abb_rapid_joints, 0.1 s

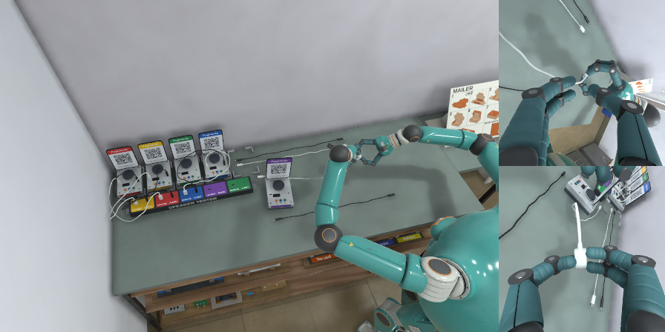R joints 76 57 -47 101 -101 47 -140, 600 -47 168, 43 67 -60, 80 2 60, 12, tips 0 -16 128, 12 13 130, -12 13 130. L joints 93 55 -51 89 -78 65 -27, 583 31 241, 19 -66 -73, 12 -72 69, 18, tips 0 18 145, 12 -17 147, -12 -17 147. Torso joints 436. Base. Camera 83 878 1388, 49 -33 -80, -57 -82 -1
T_ROB_R: MoveAbsJ [75.6,56.9,-47.3,101.4,-100.5,46.9,-140.2], vmax, fine, tool0;
T_ROB_R: g_MoveTo 11.9;
T_ROB_R: Set_thumb [0.0,-16.0,128.4];
T_ROB_R: Set_index [11.5,13.0,129.7];
T_ROB_R: Set_middle [-11.5,12.9,129.7];
T_ROB_L: MoveAbsJ [92.6,54.9,-51.0,89.3,-77.6,65.0,-26.7], vmax, fine, tool0;
T_ROB_L: g_MoveTo 17.9;
T_ROB_L: Set_thumb [0.0,18.2,145.3];
T_ROB_L: Set_index [11.5,-16.9,146.9];
T_ROB_L: Set_middle [-11.5,-16.7,147.1];
Set_torso [436.5];
Set_base [0.0,0.0,0.0];

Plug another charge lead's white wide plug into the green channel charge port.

T_ROB_R: MoveAbsJ [75.5,55.9,-46.9,103.0,-102.7,44.9,-139.2], vmax, fine, tool0;
T_ROB_R: g_MoveTo 0.0;
T_ROB_R: Set_thumb [0.0,-12.3,126.8];
T_ROB_R: Set_index [11.5,9.9,128.6];
T_ROB_R: Set_middle [-11.5,9.3,128.2];
T_ROB_L: MoveAbsJ [92.2,54.6,-51.4,90.0,-78.4,64.2,-25.9], vmax, fine, tool0;
T_ROB_L: g_MoveTo 17.8;
T_ROB_L: Set_thumb [0.0,18.8,145.0];
T_ROB_L: Set_index [11.5,-16.9,147.2];
T_ROB_L: Set_middle [-11.5,-16.6,147.2];
Set_base [0.0,0.1,0.0];
